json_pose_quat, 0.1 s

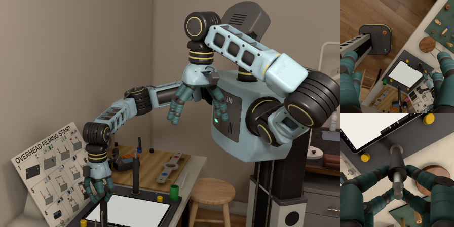R 521 -46 161, -2 1 -100, -47 88 2, 17, tips 19 -16 130, 19 17 130, -19 6 126, -19 -4 126. L 312 236 512, 0 0 -100, 100 0 0, 112, tips 19 66 131, 19 -66 131, -19 -66 131, -19 66 131. Base. Camera 695 1155 820, -31 -91 -29, -95 31 4
{"right": {"position": [0.521, -0.046, 0.161], "rotation": [0.007, 0.242, -0.970, -0.007], "gripper": 0.017, "thumb": [0.019, -0.016, 0.130], "index": [0.019, 0.017, 0.130], "middle": [-0.019, 0.006, 0.126], "ring": [-0.019, -0.004, 0.126]}, "left": {"position": [0.312, 0.236, 0.512], "rotation": [0.000, 0.707, 0.707, -0.002], "gripper": 0.112, "thumb": [0.019, 0.066, 0.131], "index": [0.019, -0.066, 0.131], "middle": [-0.019, -0.066, 0.131], "ring": [-0.019, 0.066, 0.131]}, "base": [0.000, 0.000, 0.000]}

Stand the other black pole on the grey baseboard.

{"right": {"position": [0.522, -0.056, 0.159], "rotation": [0.005, -0.050, -0.999, -0.009], "gripper": 0.002, "thumb": [0.018, 0.012, 0.115], "index": [0.018, -0.025, 0.100], "middle": [-0.019, -0.021, 0.107], "ring": [-0.019, 0.023, 0.107]}}
